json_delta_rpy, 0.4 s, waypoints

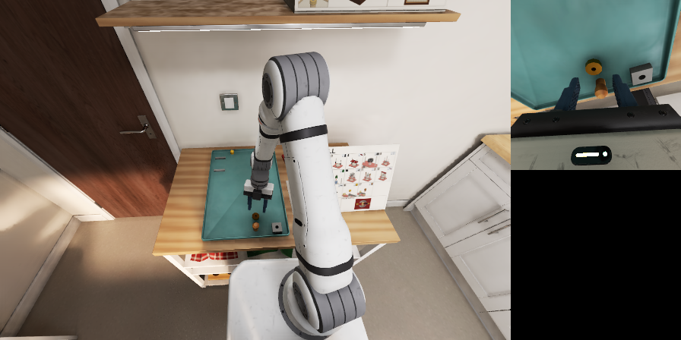R 393 125 930, -33 8 -94, -24 -97 0, 50. Base. Head -2 50. Camera 1 147 1638, 65 -2 -76, -4 -100 0

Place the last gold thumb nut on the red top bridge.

{"arm": {"position": {"x": -9.0, "y": 5.8, "z": -28.6}, "rotation": {"roll": 0.2, "pitch": 0.3, "yaw": 3.5}}}
